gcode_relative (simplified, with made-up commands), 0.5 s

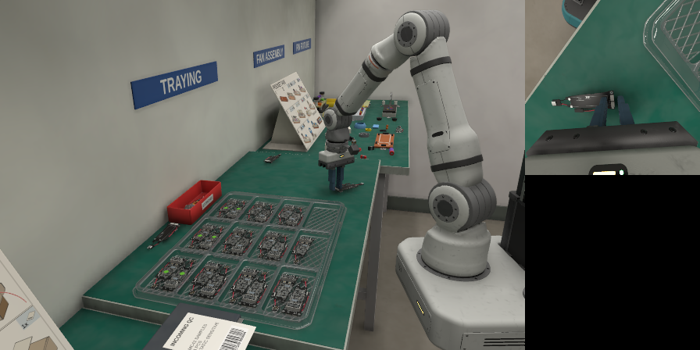R 293 -365 898, 0 1 -100, 85 53 0, 19. Base. Camera 490 873 1410, 3 -93 -35, -100 -2 -3

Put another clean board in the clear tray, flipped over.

G91 G1 X0.3 Y-1.1 Z8.0 A19.7 B11.8 C2.4 S18.6
